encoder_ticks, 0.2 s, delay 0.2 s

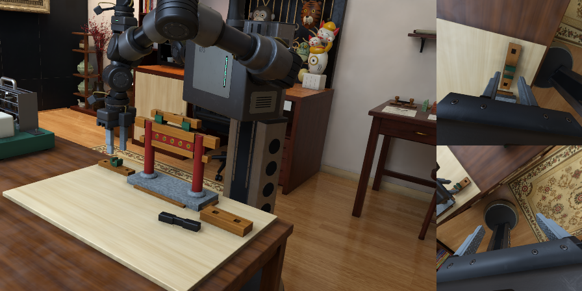R joints 170 22 -143 131 -36 47 -172, 358 -219 1096, 1 0 -100, -1 -100 0, 110. L joints 111 1 -119 100 -58 16 -64, 485 31 843, 0 0 -100, -95 -32 0, 37. Torso joints 627. Camera 922 1043 1209, -60 -74 -30, -79 61 9
3977,2297,420,3538,1633,2585,87,110,3311,2059,694,3185,1384,2231,1324,37,627

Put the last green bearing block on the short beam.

3976,2297,419,3537,1633,2585,86,110,3286,2050,681,3174,1388,2208,1327,37,627
